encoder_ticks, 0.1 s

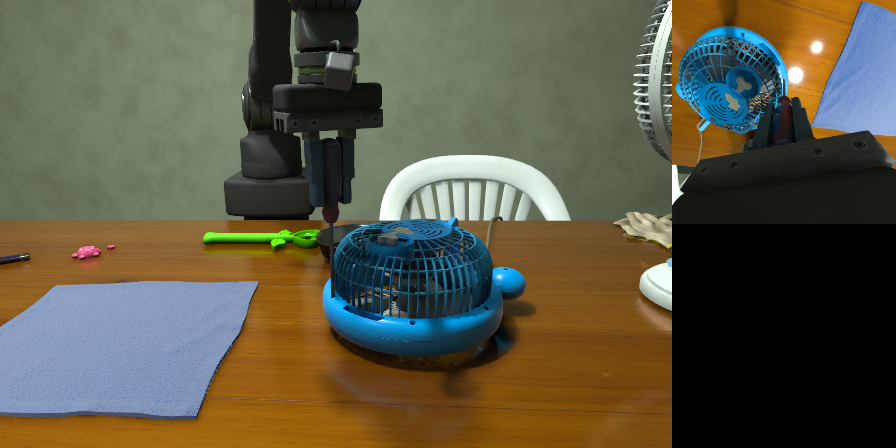R joints -18 51 55 0 74 170, 668 214 181, 0 0 -100, 47 -88 0, 23. Camera 1200 269 297, -96 -9 -27, -9 100 -2
1840,2630,2679,2049,2885,3985,23

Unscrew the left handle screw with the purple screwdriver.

1841,2628,2688,2051,2876,3976,13
